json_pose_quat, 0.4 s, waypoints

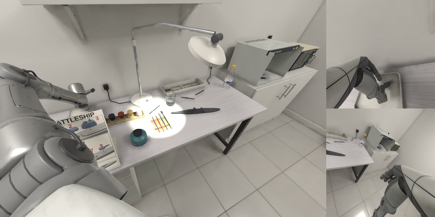R 603 -301 357, 0 0 -100, 100 0 0, 104, tips 9 -10 133, 25 112 135, 7 113 135, -11 113 131. L 356 917 27, 0 -1 -100, -2 -100 1, 5, tips 17 -35 122, 19 -66 124, 7 -47 80, -11 -43 71. Base. Head 34 41. Camera 124 50 629, 62 42 -66, 57 -82 0
{"right": {"position": [0.603, -0.301, 0.357], "rotation": [0.001, -0.707, -0.707, 0.001], "gripper": 0.104, "thumb": [0.009, -0.010, 0.133], "index": [0.025, 0.112, 0.135], "middle": [0.007, 0.113, 0.135], "ring": [-0.011, 0.113, 0.131]}, "left": {"position": [0.356, 0.917, 0.027], "rotation": [0.003, 1.000, -0.009, 0.000], "gripper": 0.005, "thumb": [0.017, -0.035, 0.122], "index": [0.019, -0.066, 0.124], "middle": [0.007, -0.047, 0.080], "ring": [-0.011, -0.043, 0.071]}, "base": [0.000, 0.000, 0.000], "head": [0.602, 0.720]}

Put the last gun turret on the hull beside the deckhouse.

{"right": {"rotation": [0.001, -0.707, -0.707, 0.000]}, "left": {"position": [0.362, 0.917, 0.009], "rotation": [0.001, 1.000, -0.008, 0.000], "gripper": 0.006, "thumb": [0.017, -0.036, 0.122], "middle": [0.007, -0.047, 0.079], "ring": [-0.011, -0.043, 0.070]}}
